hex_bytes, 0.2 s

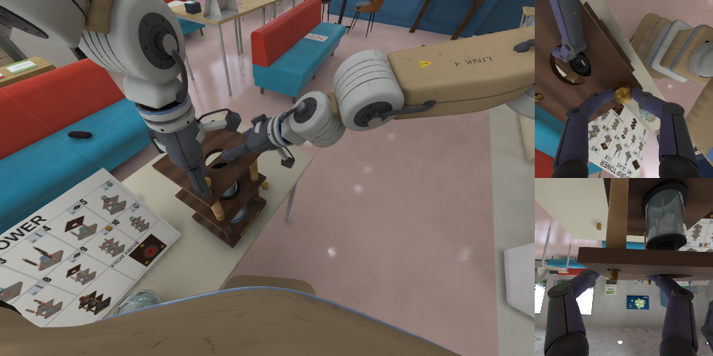R -76 326 343, -66 62 44, -56 0 -83, 62, tips 0 -40 146, 0 38 146. L -122 297 203, 0 100 0, 37 0 -93, 21, tips 0 18 145, 0 -20 145. Base. Head 4 54. Camera 634, 0 81 59, 100 0 0

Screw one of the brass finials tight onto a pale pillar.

8008008008008008009F38008008008008008007FB8037C280880A90CF39800800800800800800800800800800800
